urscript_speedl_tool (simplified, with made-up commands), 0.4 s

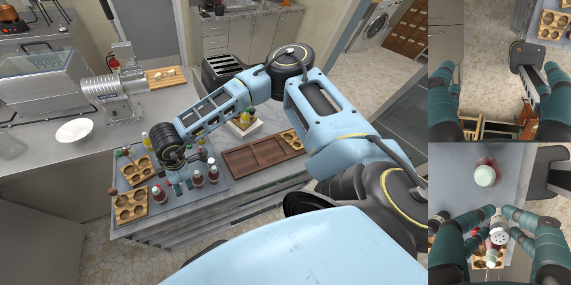R -105 497 216, 0 100 0, 42 0 -91, 6, tips 19 -12 129, 19 10 127, -19 22 131, -19 -21 131. L -463 256 9, 0 100 0, 87 0 50, 112, tips 19 66 131, 19 -66 131, -19 -66 131, -19 66 131. Base. Head -30 52. Camera 612, 0 79 61, 100 0 0

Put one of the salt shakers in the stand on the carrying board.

right: speedl(in_tool([0.165, -0.011, -0.212, 0.00, 0.01, 0.22]), a=5)
right: rq_move(241)
right: set_thumb([0.000, -0.003, 0.000])
right: set_index([0.000, 0.000, 0.000])
right: set_middle([0.000, 0.000, 0.000])
right: set_ring([0.000, 0.000, 0.000])
left: speedl(in_tool([0.000, 0.000, 0.000, 0.00, 0.00, 0.00]), a=5)
left: rq_move(0)
left: set_thumb([0.000, 0.000, 0.000])
left: set_index([0.000, 0.000, 0.000])
left: set_middle([0.000, 0.000, 0.000])
left: set_ring([0.000, 0.000, 0.000])
set_base([0.000, 0.000, 0.000])
set_head([0.00, 0.00])
